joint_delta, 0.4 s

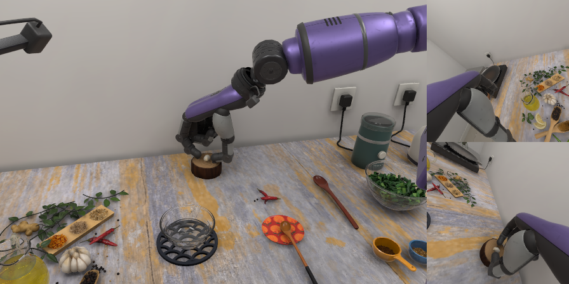R joints 12 99 -21 117 76 -39 25, 644 -652 889, 0 0 -100, 99 15 0, 13, tips 30 54 196, 30 110 197, 11 76 130, -17 70 115, -37 68 104. L joints 106 18 -84 113 67 -97 93, 663 -16 1091, 0 0 -100, -100 0 0, 168, tips 26 19 216, 37 -182 218, 7 -183 219, -22 -184 213, -49 -181 180. Torso joints 413. Camera 206 69 1401, 44 -76 -47, -86 -51 2

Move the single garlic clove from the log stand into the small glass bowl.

R498499500500498499501495t500504500i500496501m500500501r500500500l501500500
